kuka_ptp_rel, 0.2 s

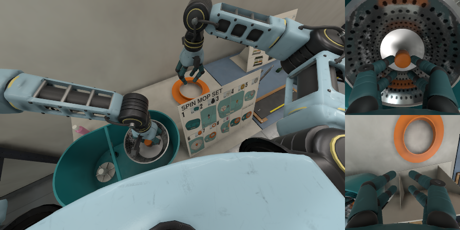R joints 94 50 -85 107 -86 98 -33, 457 -195 252, 0 -2 -100, 0 -100 2, 24, tips 18 -20 131, 19 20 131, -19 21 131, -19 -21 132. L joints 105 21 -112 130 -90 69 167, 283 30 143, 0 0 -100, 49 87 0, 28, tips 19 22 131, 19 -22 131, -19 -19 130, -19 19 130. Torso joints 713. Base. Camera 116 -19 611, 45 -14 -88, -29 -96 0

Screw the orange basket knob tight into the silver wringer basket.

L: PTP_REL {A1 -0.07, A2 -0.33, A3 0.26, A4 -0.07, A5 0.12, A6 0.16, A7 -5.35}
L: GRIP(15.0)
L: SET_thumb({thumb_x 0.1, thumb_y -4.9, thumb_z -1.4})
L: SET_index({index_x 0.0, index_y 5.8, index_z -2.1})
L: SET_middle({middle_x 0.0, middle_y 8.6, middle_z -2.4})
L: SET_ring({ring_x 0.0, ring_y -8.3, ring_z -2.2})
